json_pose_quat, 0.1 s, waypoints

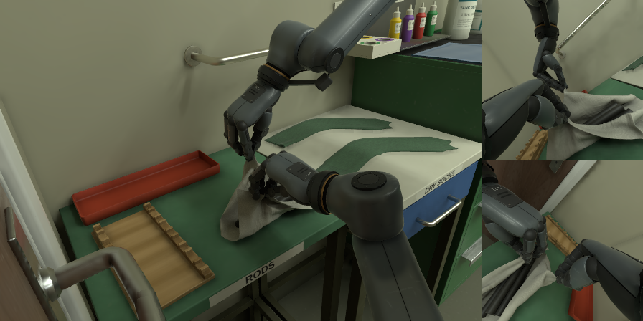R 554 76 121, 16 -3 -99, 16 99 0, 0, tips 15 42 124, 24 51 125, 6 48 125, -13 48 121. L 484 99 75, 65 0 -76, -76 1 -65, 0, tips 14 -43 123, 24 -48 124, 6 -51 125, -13 -48 121. Camera 125 480 425, 66 -58 -48, -69 -72 -7
{"right": {"position": [0.554, 0.076, 0.121], "rotation": [0.082, 0.079, 0.993, -0.007], "gripper": 0.000, "thumb": [0.015, 0.042, 0.124], "index": [0.024, 0.051, 0.125], "middle": [0.006, 0.048, 0.125], "ring": [-0.013, 0.048, 0.121]}, "left": {"position": [0.484, 0.099, 0.075], "rotation": [0.248, -0.659, 0.666, -0.246], "gripper": 0.000, "thumb": [0.014, -0.043, 0.123], "index": [0.024, -0.048, 0.124], "middle": [0.006, -0.051, 0.125], "ring": [-0.013, -0.048, 0.121]}}

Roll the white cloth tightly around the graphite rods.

{"right": {"position": [0.555, 0.076, 0.121], "rotation": [0.085, 0.079, 0.993, -0.007], "thumb": [0.023, 0.077, 0.104], "index": [0.022, 0.027, 0.113], "middle": [0.006, 0.037, 0.119], "ring": [-0.013, 0.047, 0.121]}, "left": {"position": [0.502, 0.095, 0.062], "rotation": [0.243, -0.661, 0.669, -0.239], "thumb": [0.022, -0.078, 0.104], "index": [0.022, -0.028, 0.114], "middle": [0.006, -0.039, 0.118]}}
